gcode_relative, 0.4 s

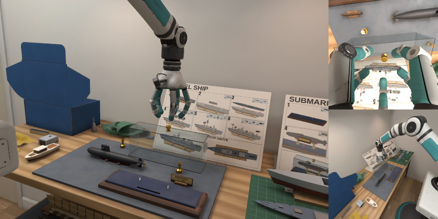R 695 -111 191, -1 0 -100, 82 57 -1, 66, tips 0 -45 147, 38 -12 147, 23 32 147, -23 32 147, -38 -12 147. Camera -43 -455 421, 87 43 -26, 45 -89 5

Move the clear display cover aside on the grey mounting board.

G91 G1 X3.6 Y2.6 Z-5.4 A0.3 B-0.1 C-0.2 S60.1
M100 (thumb) 0.0 1.6 0.1
M100 (index) -0.4 -0.2 -0.1
M100 (middle) 0.3 -0.7 -0.1
M100 (ring) -0.3 -0.7 -0.1
M100 (little) 0.5 -0.2 -0.1
